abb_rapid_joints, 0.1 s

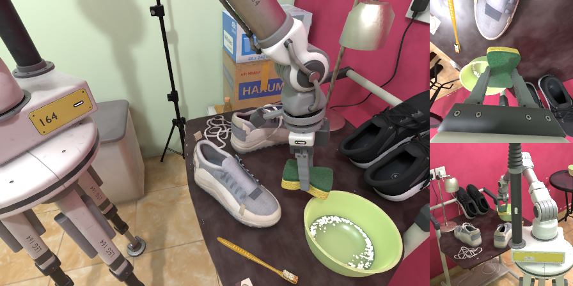R joints -23 58 9 82 -17 28 32, 571 296 153, 21 10 -97, -16 98 6, 45. Torso joints 326. Camera 603 -81 537, -44 62 -65, 84 54 -4
MoveAbsJ [-22.9,58.0,8.9,81.8,-17.4,28.1,32.2], vmax, fine, tool0;
g_MoveTo 44.6;
Set_torso [326.4];

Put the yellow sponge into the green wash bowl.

MoveAbsJ [-21.0,60.0,10.4,77.5,-17.9,30.9,28.5], vmax, fine, tool0;
g_MoveTo 43.3;
